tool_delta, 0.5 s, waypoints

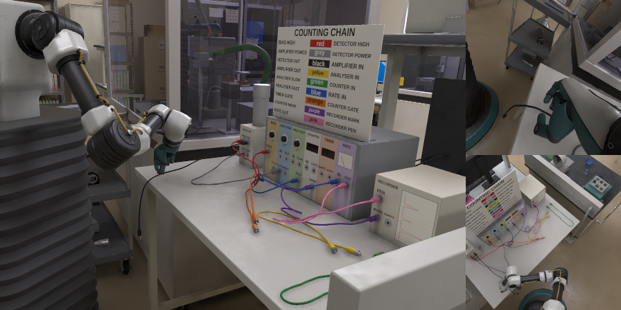R -242 437 1291, -14 99 -5, -37 0 93, 12, tips 17 28 106, 17 66 108, 6 44 75, -10 40 66, -22 39 59. Base. Camera 1266, 1 27 96, 100 -3 0

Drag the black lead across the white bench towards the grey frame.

R501501524500500500499t500500500i500500500m500500500r500500500l501501500 B500500500
